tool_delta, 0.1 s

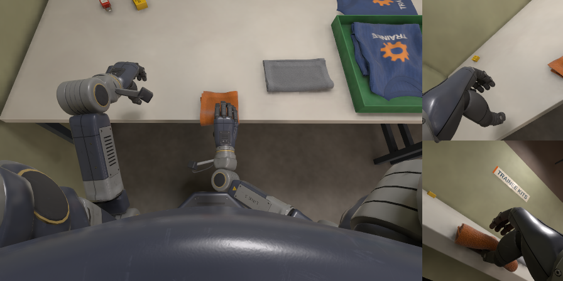R 29 645 348, 0 54 84, 0 -84 54, 48, tips 15 17 124, 21 79 126, 4 81 125, -13 79 122, -27 80 109. L -212 522 367, 2 98 18, -8 18 -98, 60, tips 15 -9 125, 21 -84 126, 4 -85 126, -12 -85 121, -28 -87 109. Base. Head 0 69. Camera 684, 0 93 36, 100 0 0

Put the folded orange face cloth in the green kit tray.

R500500500500500500502t500499500i500500500m500499500r500500500l500500500 L500500500500500500501t500500500i500500500m500500500r500500500l500500500 B500500500
